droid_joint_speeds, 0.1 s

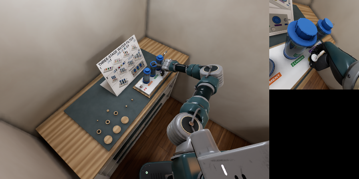R joints 96 133 -125 75 52 -41 77, -41 -777 71, 1 1 -100, -28 -96 -1, 26, tips 14 27 124, 24 67 125, 6 67 125, -10 40 63, -21 39 57. Torso joints 767. Base. Camera 240 -22 954, -4 -56 -82, -100 7 0

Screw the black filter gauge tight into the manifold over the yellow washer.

[0.35, -0.39, -0.09, -0.37, 0.12, -1.24, 1.28, 0.89, 0.000, 0.000, 0.000, 0.000, 0.000, 0.000, 0.000, 0.000, 0.000, 0.000, 0.000, 0.000, 0.000, 0.000, 0.000, 0.000, 0.000, 0.000, 0.00]
